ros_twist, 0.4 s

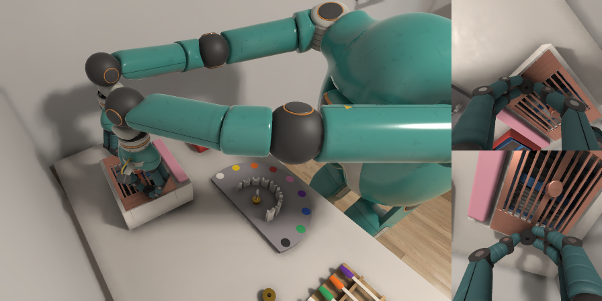R 659 -189 99, 1 0 -100, 74 67 1, 17, tips 0 -18 145, 12 16 146, -12 16 146. L 622 -33 100, 0 -1 -100, 84 -54 1, 18, tips 0 19 145, 12 -15 146, -12 -16 147. Base. Camera 589 418 629, -24 -68 -69, -95 32 2

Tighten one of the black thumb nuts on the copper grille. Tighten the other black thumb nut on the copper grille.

right_twist: {linear: {x: -0.001, y: 0.002, z: 0.002}, angular: {x: 0.00, y: 0.00, z: -2.04}}
right_gripper: {position: 0.003}
right_thumb: {thumb_x: 0.000, thumb_y: -0.011, thumb_z: 0.007}
right_index: {index_x: 0.000, index_y: 0.010, index_z: 0.007}
right_middle: {middle_x: 0.000, middle_y: 0.010, middle_z: 0.005}
left_twist: {linear: {x: -0.003, y: 0.001, z: 0.000}, angular: {x: 0.02, y: -0.01, z: -2.04}}
left_gripper: {position: 0.002}
left_thumb: {thumb_x: 0.000, thumb_y: -0.009, thumb_z: -0.002}
left_index: {index_x: 0.000, index_y: 0.007, index_z: -0.002}
left_middle: {middle_x: 0.000, middle_y: 0.007, middle_z: -0.002}
cmd_vel: {linear: {x: 0.000, y: 0.000}, angular: {z: 0.000}}
